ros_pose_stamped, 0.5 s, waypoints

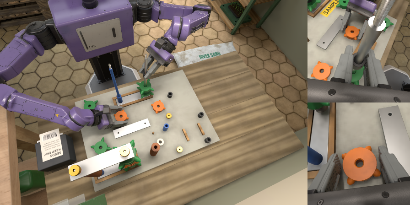R 503 -53 32, 2 77 -64, 100 -3 0, 66. L 436 95 207, 22 -74 -64, -96 -29 0, 22. Base. Camera 785 -66 786, -34 22 -91, 42 91 6
right_pose: {position: {x: 0.5033, y: -0.0534, z: 0.0324}, orientation: {x: -0.651, y: -0.631, z: -0.303, w: 0.295}}
right_gripper: {position: 0.0661}
left_pose: {position: {x: 0.4359, y: 0.0951, z: 0.2073}, orientation: {x: 0.726, y: -0.542, z: 0.340, w: 0.253}}
left_gripper: {position: 0.0224}
base: {forward: 0.0000, left: 0.0000, turn_left: 0.000}

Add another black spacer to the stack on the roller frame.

right_pose: {position: {x: 0.5034, y: -0.0536, z: 0.0321}, orientation: {x: -0.651, y: -0.631, z: -0.303, w: 0.295}}
left_pose: {position: {x: 0.4353, y: 0.0957, z: 0.1260}, orientation: {x: 0.726, y: -0.542, z: 0.339, w: 0.252}}
left_gripper: {position: 0.0002}
